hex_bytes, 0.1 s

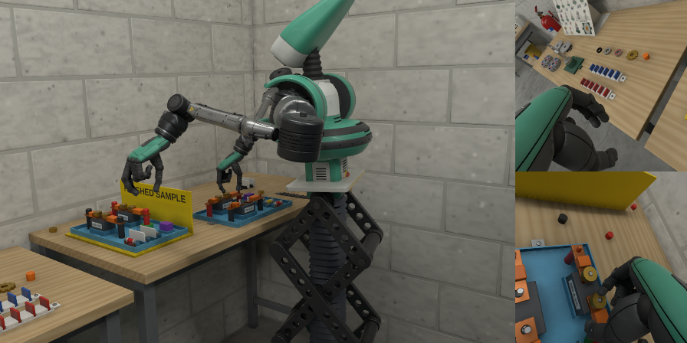R -110 412 1706, 10 99 2, -99 10 -8, 22, tips 15 21 124, 15 73 125, 6 44 74, -10 41 66, -21 39 60. L -290 278 1179, 0 100 0, 92 0 38, 36, tips 15 -21 125, 23 -72 126, 7 -72 126, -10 -40 66, -22 -39 59. Base. Camera 502, -1 20 98, 100 3 0

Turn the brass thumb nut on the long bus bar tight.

80B8108127F9835ABDC5B800800800800800800800800800800800800800800800800800800800800800A05800800800800800800800800800800800800800800800800800800
